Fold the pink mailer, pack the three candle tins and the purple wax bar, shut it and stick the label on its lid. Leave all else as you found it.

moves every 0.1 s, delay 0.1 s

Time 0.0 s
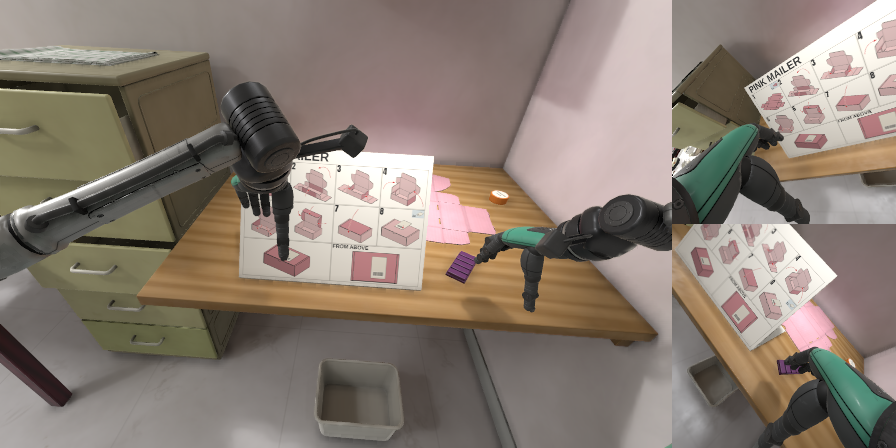C536 R580598340500600499470501595096t515488623i521606624m504606625r487607622l472604602e601488261 L481575343500600500529500404096t515512623i521394624m504394625r487393622l472396602e419550273 E482529

hold
R500496500 L500496499e504507499
R500488499e498488499 L500488499e512514497
R501480499e497480500 L501480499e519513495
R501478499e497477502 L500479499e522510493
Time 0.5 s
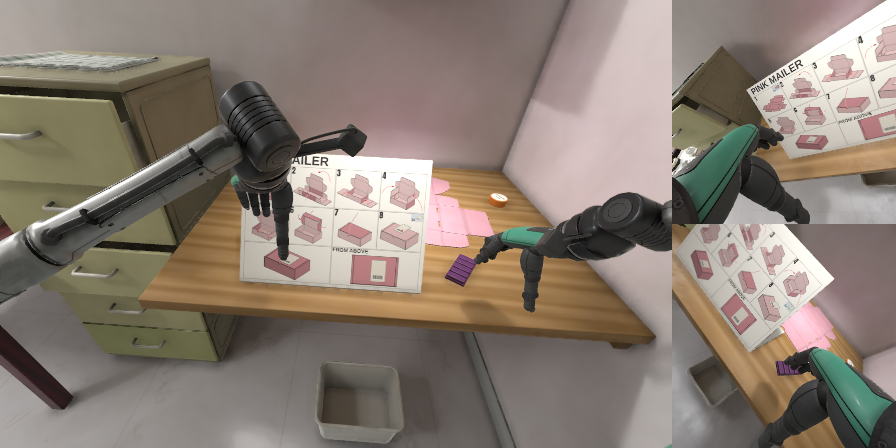C536 R579597341500600499470501595096t515488623i521606624m504606625r487607622l472604602e600489262 L481574343500600500529500404096t515512623i521394624m504394625r487393622l472396602e421555274 E482529

R500483500e497480504 L500484499e522510492
R500492500e496487506 L500494500e521515493
L500501501e515515496
R500501501 Le507509499
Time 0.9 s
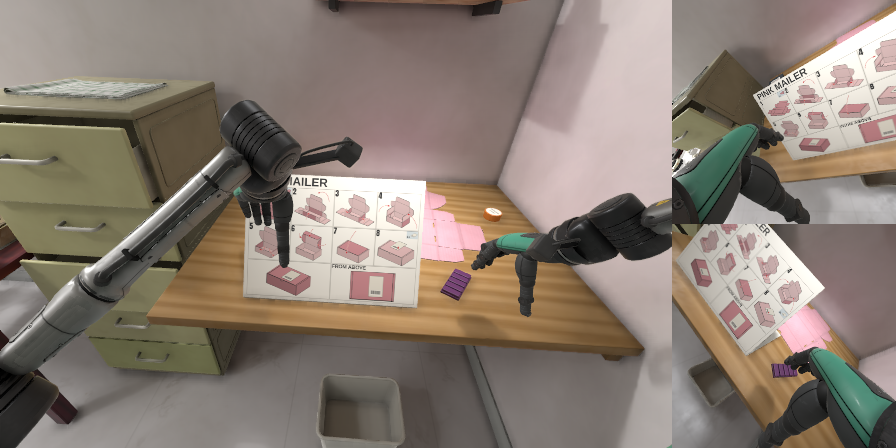C534 R578599344500600499470501595096t515488623i521606624m504606625r487607622l472604602e597489267 L480576347500600500529500404096t515512623i521394624m504394625r487393622l472396602e429568275 E482529

hold
hold
hold
hold
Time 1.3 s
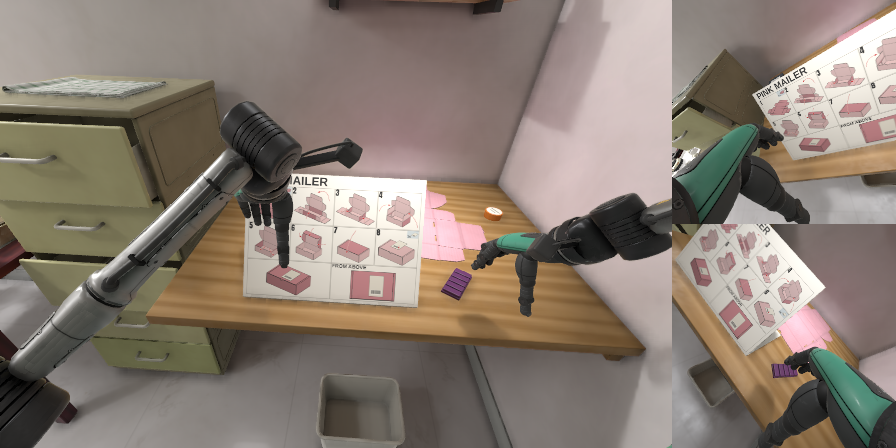C534 R579599344500600499470501595096t515488623i521606624m504606625r487607622l472604602e597489267 L480576346500600500529500404096t515512623i521394624m504394625r487393622l472396602e430570274 E482529

R498500502501500500500
R494502504502499500500
R491504507504498500500
R488504509505497500500
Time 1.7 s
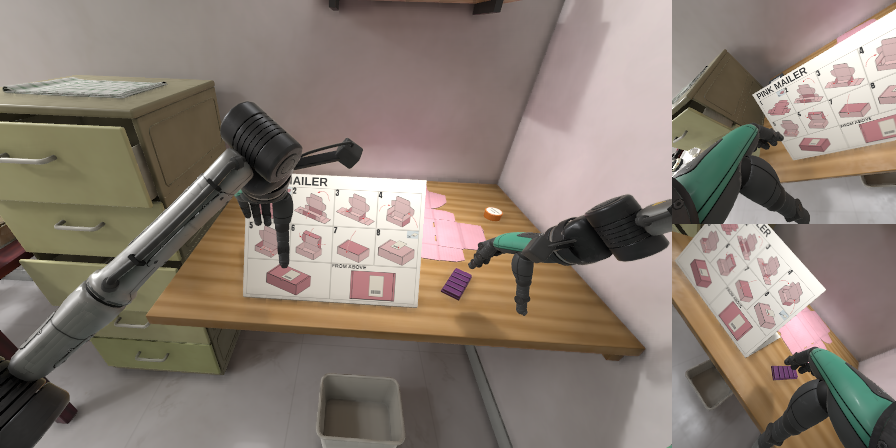C534 R577600345500600501469499595096t515488623i521606624m504606625r487607622l472604602e598489267 L480576346500600500529500404096t515512623i521394624m504394625r487393622l472396602e430570274 E482529

R485504511507496500500
R482504513508496500500e520523503
R479504514508497500500e523528503
R479503514508498499500e524533502
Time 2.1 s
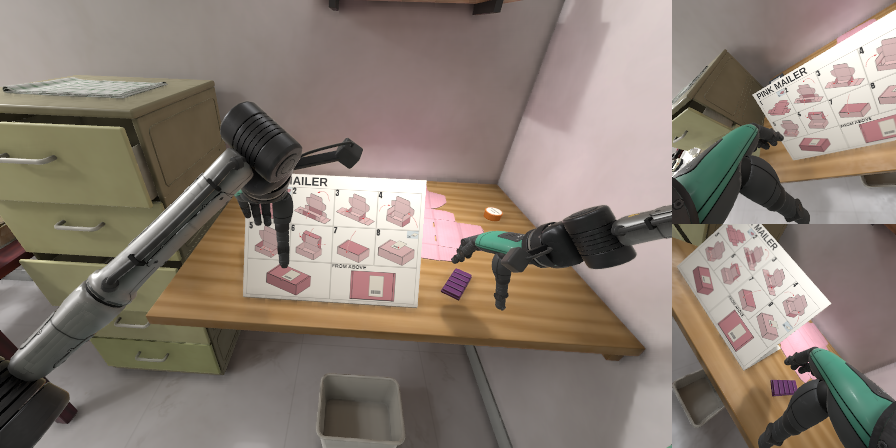C534 R570602351500599511464489593096t515488623i521606624m504606625r487607622l472604602e605497268 L480576347500600500529500404096t515512623i521394624m504394625r487393622l472396602e430570274 E482529

R478502514508498498500e524538502
R478501513508498498500e523543502
R479499512507499497500e521547502
R480498509505500497500e519550500
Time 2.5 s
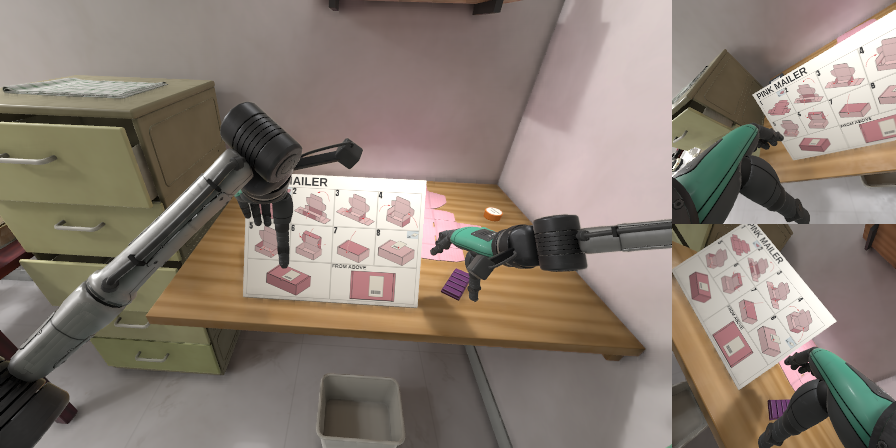C534 R561602357502597523461480590096t515488623i521606624m504606625r487607622l472604602e614512270 L480576347500600500529500404096t515512623i521394624m504394625r487393622l472396602e430570274 E482529

R481498506502499497500e515554500
R483498503500499496500e512556499
R486497499498498496500e506556499
R487498495496497496500e502555498
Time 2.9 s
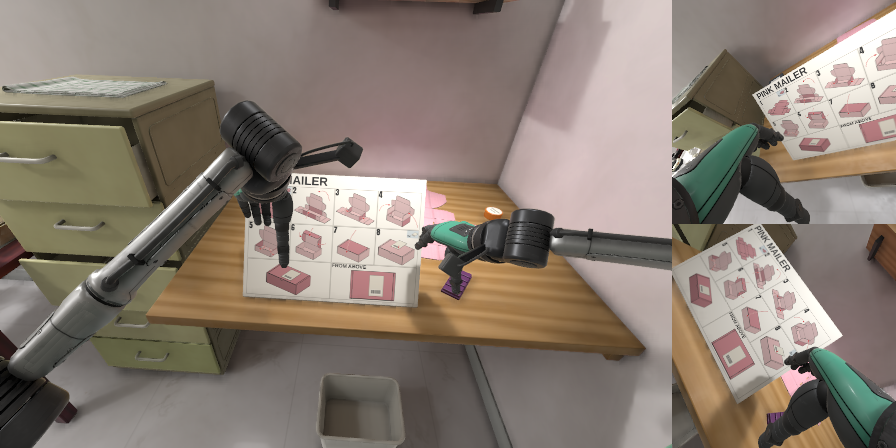C534 R554601360507597525460480589096t515488623i521606624m504606625r487607622l472604602e621534270 L480576346500600500529500404096t515512623i521394624m504394625r487393622l472396602e430570274 E482529

R488498492495495497500e497556497
R489499488493493498500e492557496
R492499485492491498500e489553494
R492499483491490499500e485549496
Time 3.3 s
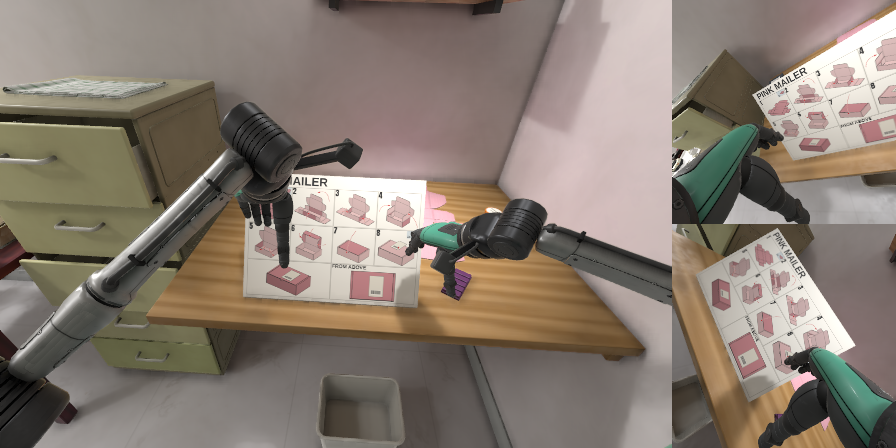C534 R550601356509598517452489587096t515488623i521606624m504606625r487607622l472604602e620557268 L480576347500600500529500404096t515512623i521394624m504394625r487393622l472396602e430570274 E482529

R493499483492489500500e482545495
R493499482492487501500e480542495
R494499481493487502500e480537495
R494500482494487502500e480532495
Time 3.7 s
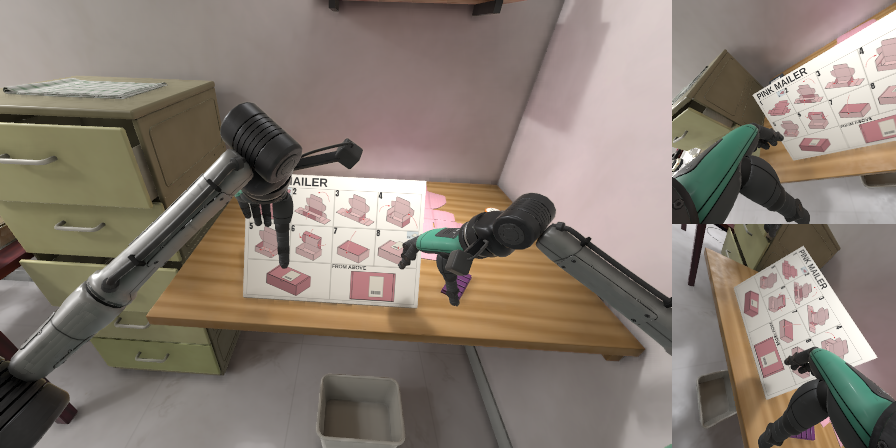C534 R547600348506600507438498578096t515488623i521606624m504606625r487607622l472604602e613577266 L480576347500600500529500404096t515512623i521394624m504394625r487393622l472396602e430570274 E482529

R495500484495488502500e481527495
R496499486496489503500e482522496
R497500487497490503500e485518497
R498499490498492502500e488514498
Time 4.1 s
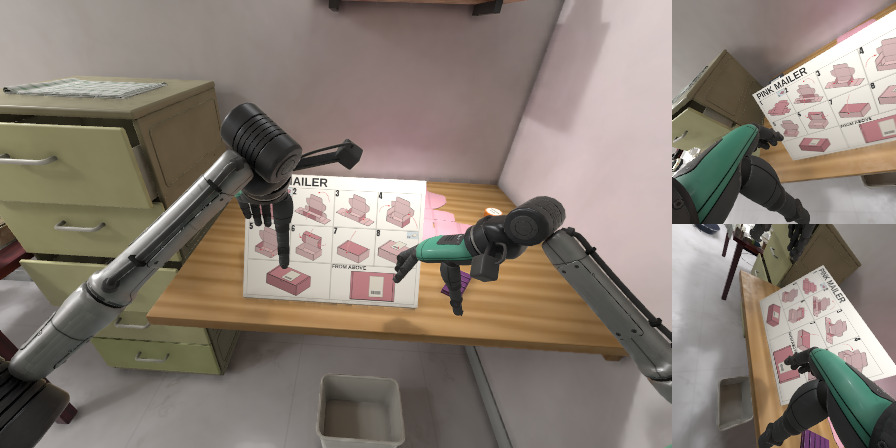C534 R545601341502600501426500567096t515488623i521606624m504606625r487607622l472604602e605589264 L480576347500600500529500404096t515512623i521394624m504394625r487393622l472396602e430570274 E482529

R498499494499495501500e491509499
R499500497500497501500e495505499
R500500498
R500500499
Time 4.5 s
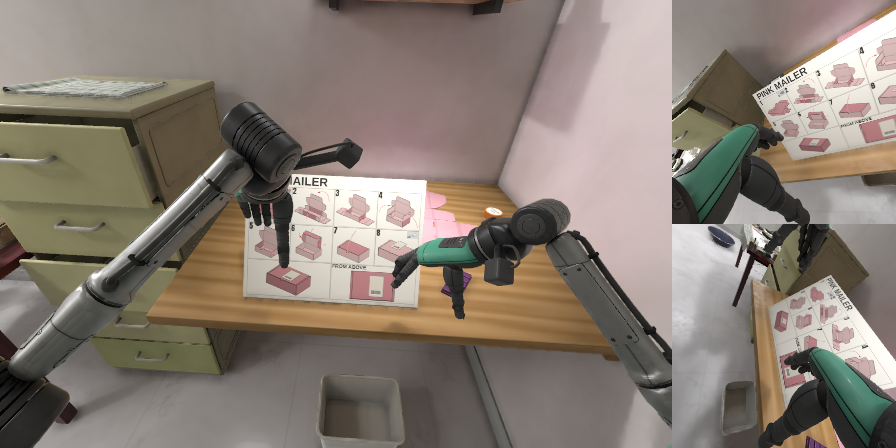C534 R544600339500600500421500561096t515488623i521606624m504606625r487607622l472604602e601593263 L480576347500600500529500404096t515512623i521394624m504394625r487393622l472396602e430570274 E482529

hold
hold
L476494497498498496500t500498501i500502501m500503500r500503500l500502501e478493496
L453488494496496492500t500492501i500508501m500508500r500508500l500506503e457487489
L441485492495494489500t500489501i500511501m500512500r500512500l500508504e454490484
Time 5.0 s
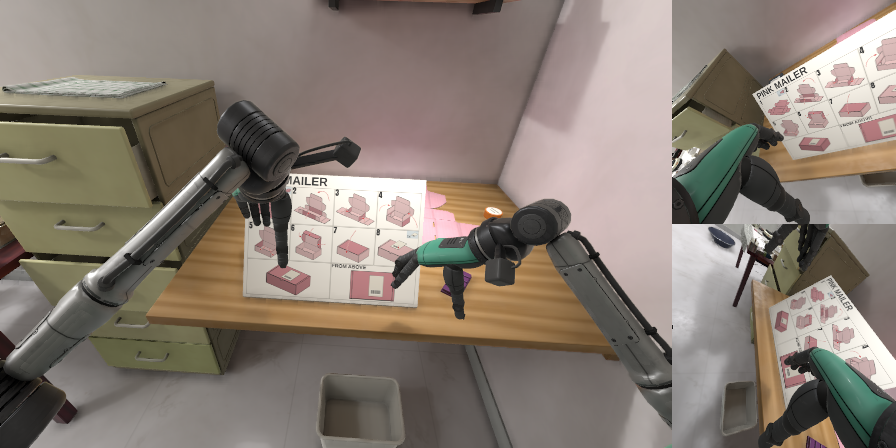C534 R544600338500600500421500561096t515488623i521606624m504606625r487607622l472604602e601593263 L479576346501600500529500404096t515512623i521394624m504394625r487393622l472396602e427569273 E482529

L442486491495494489500t500487500i500513500m500512500r500512500e464497483
L444487491495494489500t500488500i500511500m500512500r500512500l500505502
L445486491495495490500t500495500i500502500m500502500r500506500l501507503
L444486492495495490500t500481499i500510500m500507499r500506500l501509503e469490481
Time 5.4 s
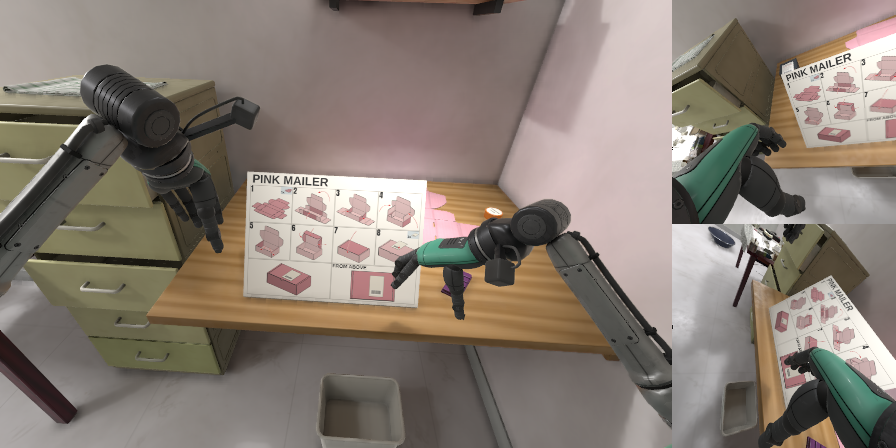C534 R544600339500600500421500561096t515488623i521606624m504606625r487607622l472604602e601593263 L453570343518598493536487408071t515496624i521411625m504409625r488409622l472405607e411567266 E482529

L444486492495495490500t500496500i500504500m500504500e466482479
L443486491495494490500t500489500i500505500e469481479
L443487491495494490500t500506501i500499500e477486482
L444486492495494490500t500505500m500501500e482488485
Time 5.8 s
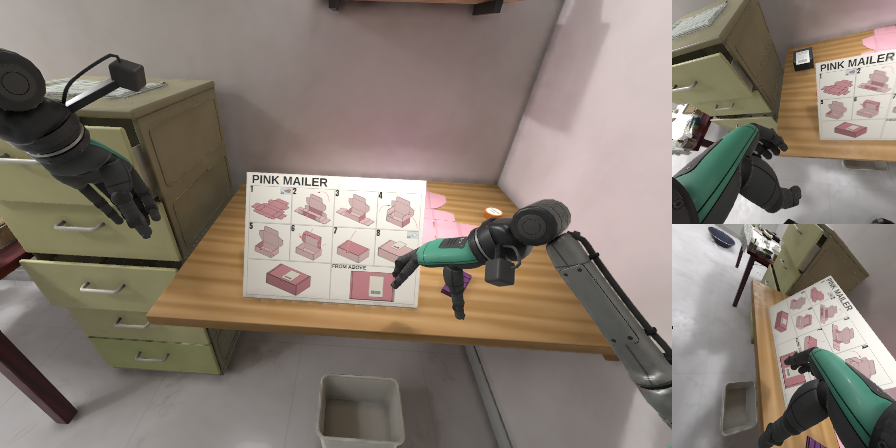C534 R544600339500600500421499561096t515488623i521606624m504606625r487607622l472604602e601593263 L430564339533594488540474412055t515486624i521417626m504415625r488415622l473414610e398561258 E482529

L449487492496495490500e483484486
L468492495498497494500e488487490
L488497498499499498500
hold
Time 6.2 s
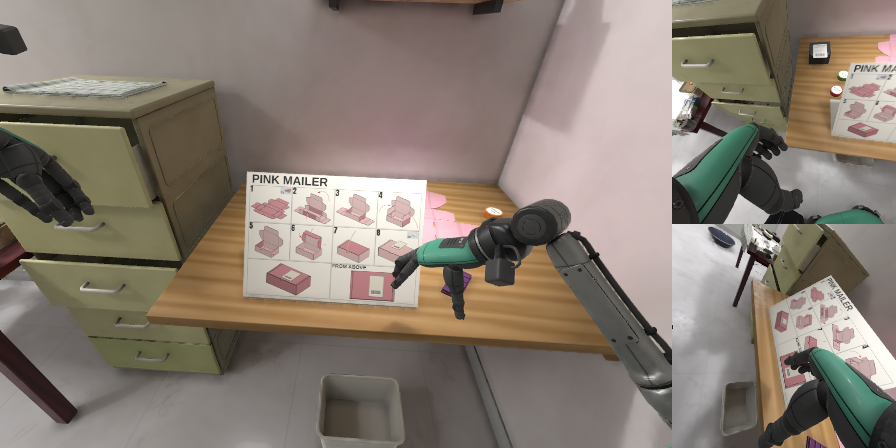C534 R544600339500600500421499561096t515488623i521606624m504606625r487607622l472604602e601593263 L411559336546588486542464417060t515491624i521416626m504416625r488415622l473414610e391556252 E482529

hold
hold
hold
B501500498
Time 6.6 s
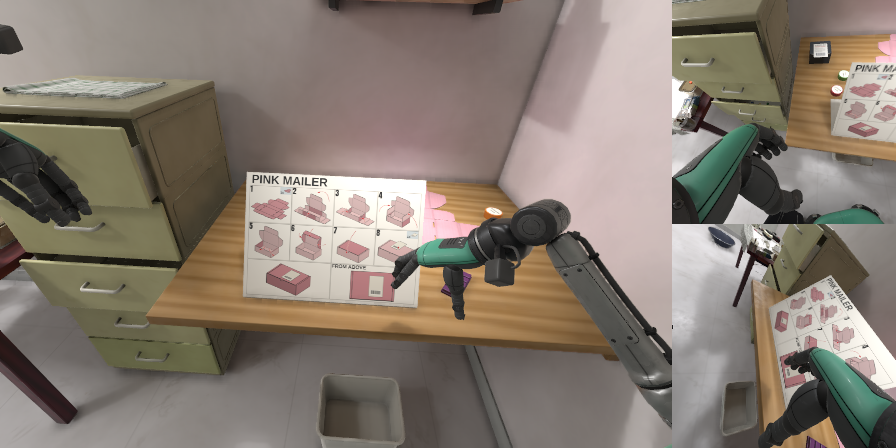C534 R544601339500600500421500561096t515488623i521606624m504606625r487607622l472604602e601593263 L410559336546588485542464417060t515491624i521416626m504416625r488415622l473414610e391555252 E482529

B506498491
L500499500 B512496481
R501501502499500500500 B519494472
B525492463
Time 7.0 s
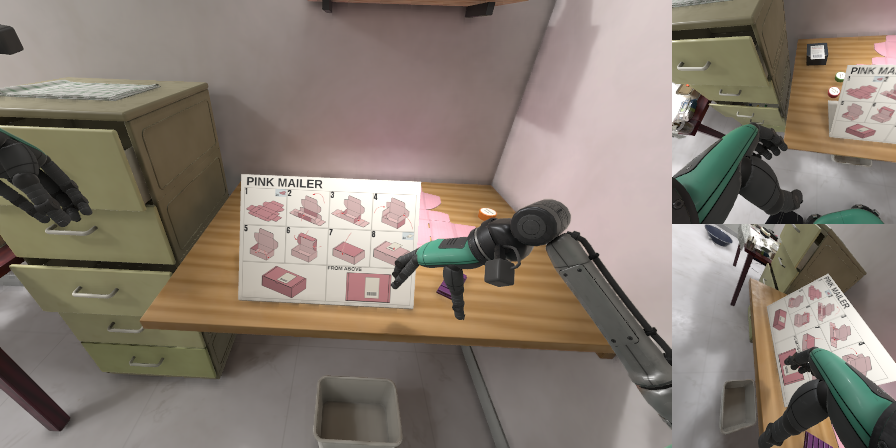C534 R544600339500600501421499561096t515488623i521606624m504606625r487607622l472604602e601594264 L410559336546588486542464417060t515491624i521416626m504416625r488415622l473414610e391555254 E482529

B530489455
B534488448
B537487444
B539486440
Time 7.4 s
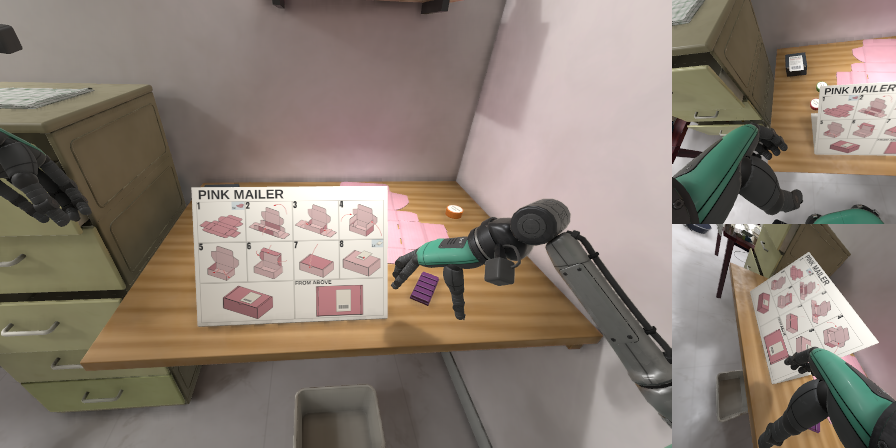C534 R544600339500600500421500561096t515488623i521606624m504606625r487607622l472604602e602593263 L410559336546588485542464417060t515491624i521416626m504416625r488415622l473414610e392555257 E482529

B540485439
B540485439
B539486440
B536487443
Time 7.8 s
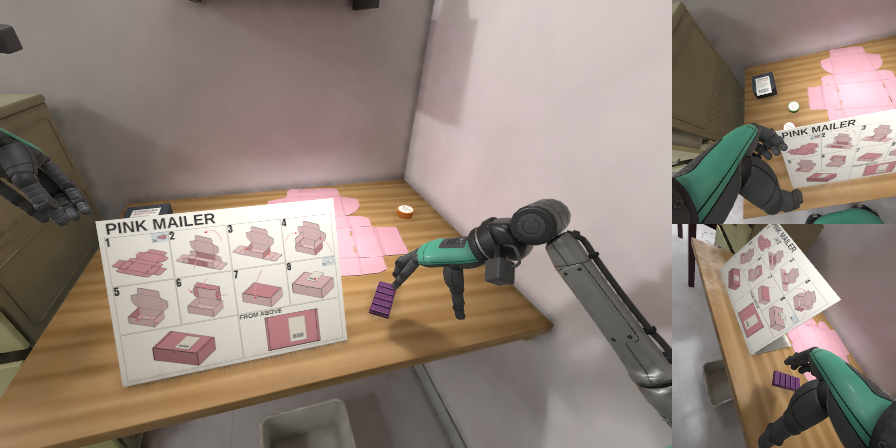C534 R544600338500600500421500561096t515488623i521606624m504606625r487607622l472604602e601593263 L410559336546588485542464417060t515491624i521416626m504416625r488415622l473414610e391555252 E482529

B533488449
L500499498 B529489456
B525492463
R500499499 B519494471
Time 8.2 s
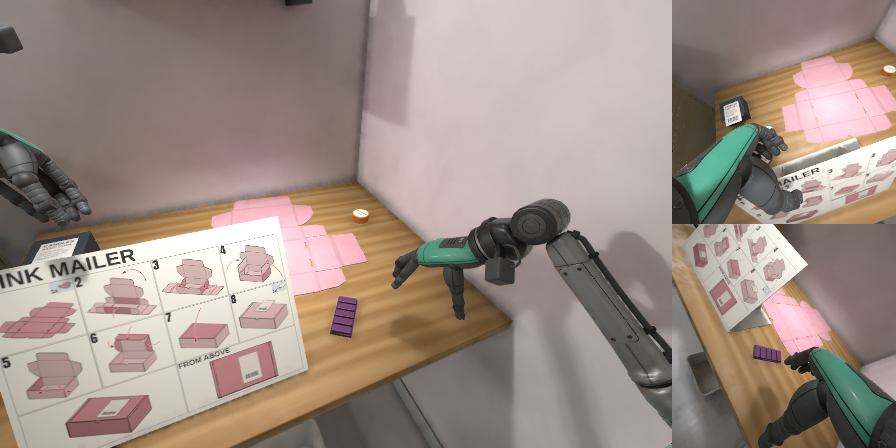C534 R544601338500600500421500561096t515488623i521606624m504606625r487607622l472604602e601593263 L410559336546588485542464417060t515491624i521416626m504416625r488415622l473414610e391555252 E482529

B512496481
B506498491
hold
hold
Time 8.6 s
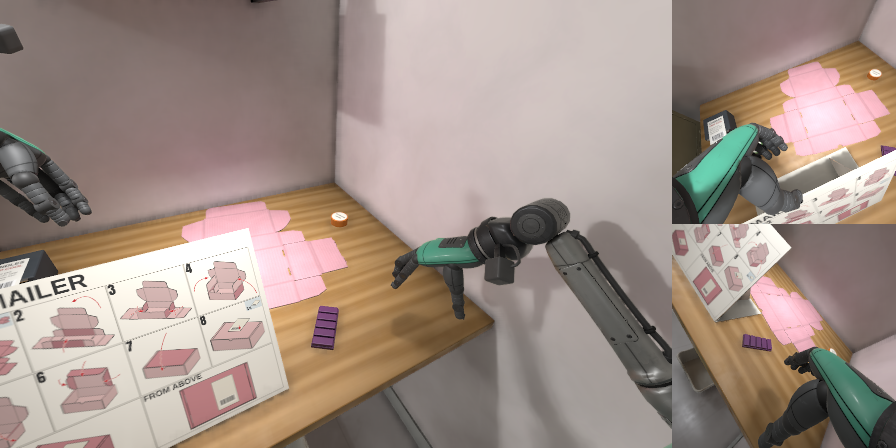C534 R544601338500600499421500561096t515488623i521606624m504606625r487607622l472604602e601593262 L410559336546588485542463417060t515491624i521416626m504416625r488415622l473414610e391555252 E482529

hold
hold
hold
hold
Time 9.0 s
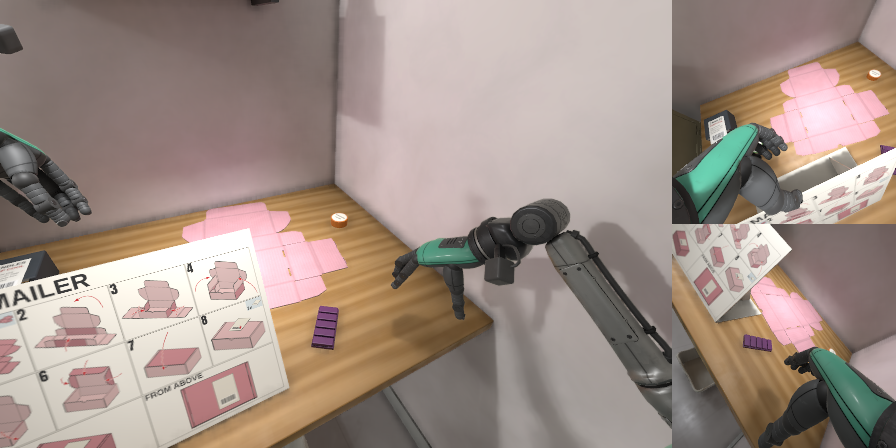C534 R544600339500600500421500561096t515488623i521606624m504606625r487607622l472604602e601593263 L410559336546588485542464417060t515491624i521416626m504416625r488415622l473414610e391555253 E482529

hold
E501500
E514509
E541526
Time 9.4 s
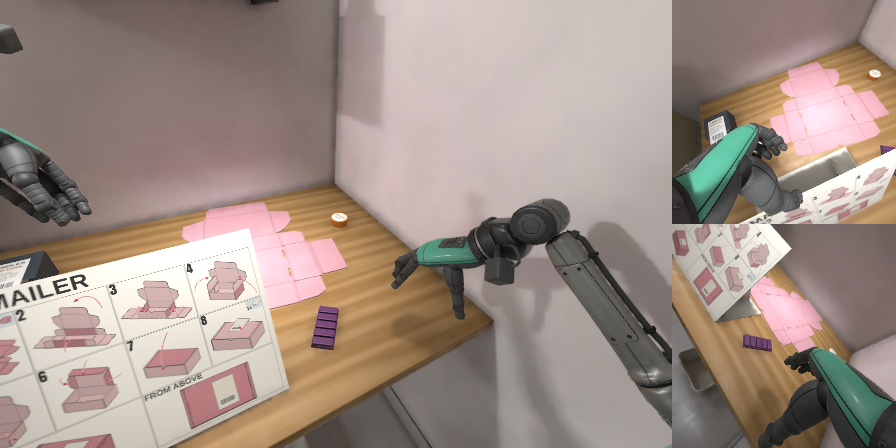C534 R544600339500600500421500561096t515488623i521606624m504606625r487607622l472604602e601593263 L410559336546588485542464417060t515491624i521416626m504416625r488415622l473414610e391555253 E483529

E572545
E591557
E588555
E563540
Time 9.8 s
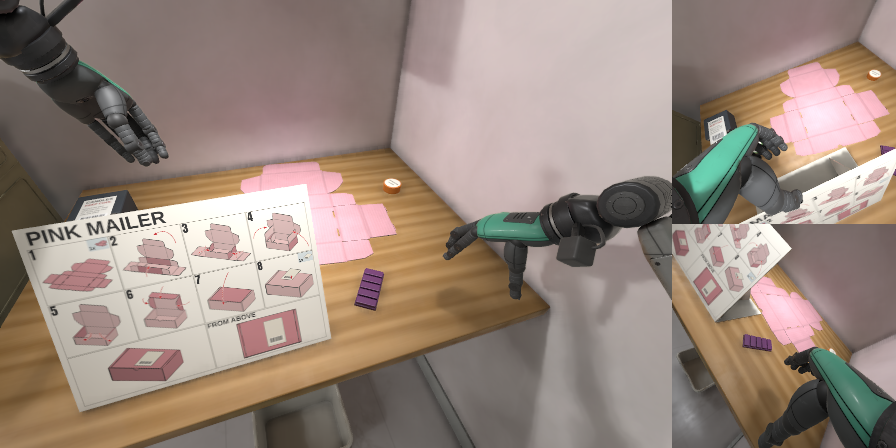C543 R569597326500600500437500578096t515488623i521606624m504606625r487607622l472604602e607590240 L438556355541588475522464409060t515491624i521416626m504416625r488415622l473414610e400552278 E496537

hold
hold
hold
hold
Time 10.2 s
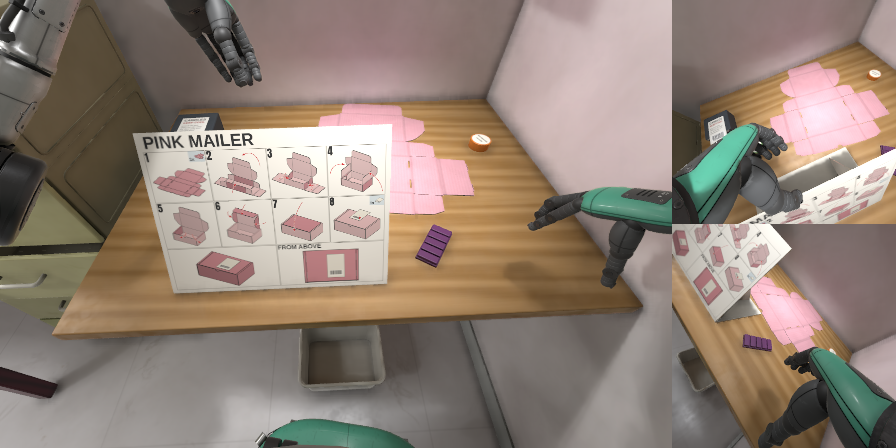C550 R589594311500600500455500589096t515488623i521606624m504606625r487607622l472604602e607587218 L467552366535588467502464407060t515491624i521416626m504416625r488415622l473414610e413549299 E508545

hold
hold
L503510490496500500500t500498500i500501500m500502500r500502500
L506521480491500500500t500495500i500504500m500505500r500505500l500503500e490506493
L506528476490499500500t500495500i500505500r500505500e487508491
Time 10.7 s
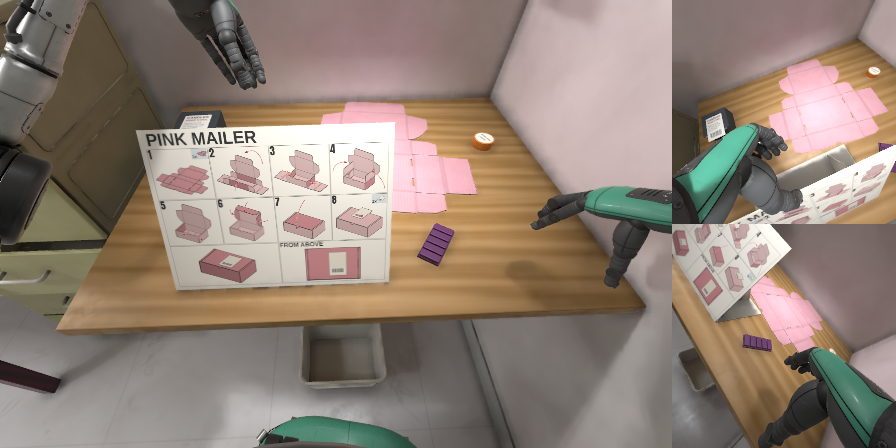C551 R589594310500600500456500590096t515488623i521606624m504606625r487607622l472604602e607587218 L468555364535586463502460408058t515490624i521417626m504417625r488416622l473414610e413550299 E508545

L504529477492499500500t500495500i500505500m500505500r500505500l499503499
L503531478495500500500t500496500i500505500m500505500r500505500l499503499
L502529481t500496500i500505500m500505500r500505500l500504500
L500518489t500496500i500505500m500505500r500505500l500506500
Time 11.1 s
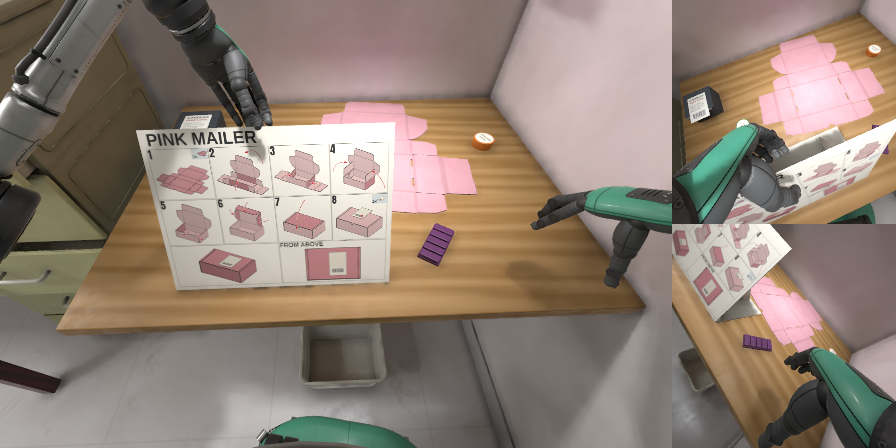C551 R589594311500600500456500590096t515488623i521606624m504606625r487607622l472604602e607587218 L470568354535582455503451413046t515484624i521423626m504423625r488423622l472419609e408555295 E508545

L500506496t500496500i500506500m500505500r500505500l500506500
L500500500t500496500i500506500m500505500r500505500l500505500
Lt500496500i500506500m500505500r500505500l500505500
Lt500496500i500506500m500505500r500505500l500505500
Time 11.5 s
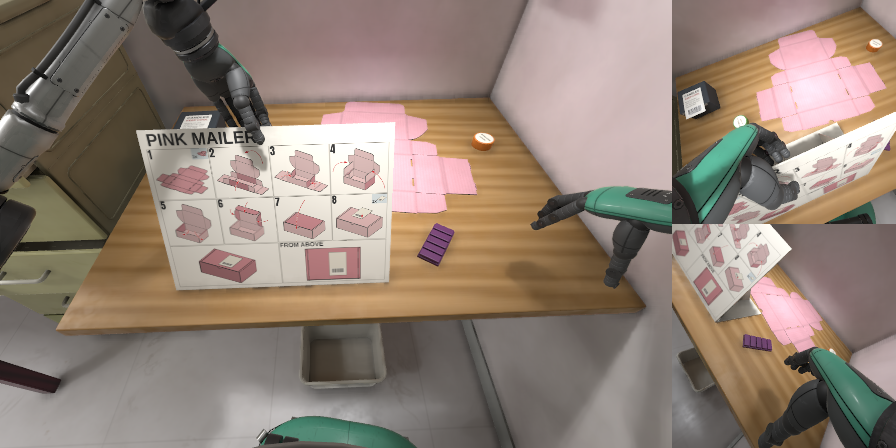C551 R589594311500600500456500590096t515488623i521606624m504606625r487607622l472604602e607587218 L470571352535582455503451413034t515479624i521431626m504430625r488429622l472426609e406557292 E508545

Lt500496500i500506500m500505500r500505500l500505500
Lt500496500i500506500m500505500r500505500l500505500
Lt499495500i500506500m500505500r500505500l500505500
Lt499495500i500506500m500505500r500505500l500505500
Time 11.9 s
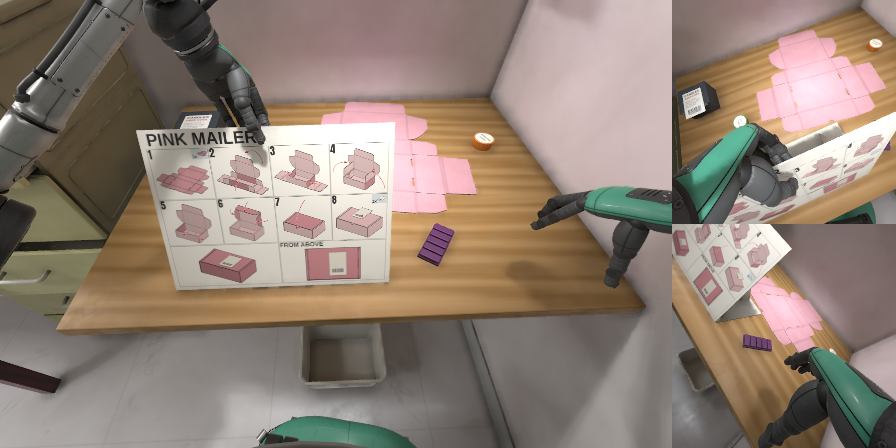C551 R589594311500600500456500590096t515488623i521606624m504606625r487607622l472604602e607587218 L470571352535582455503451413022t516475624i521438626m504436625r488436622l472432609e406557292 E508545

Lt500495500i500506500m500505500r500505500l500505500
L500498497501500500500t500495500i500507500m500505500r500505500l500505500
L500497495502500500500t500495500i500507500m500505500r500505500l500505500
L500497493503500500500t500495500i500501499m500505500r500505500l500505500
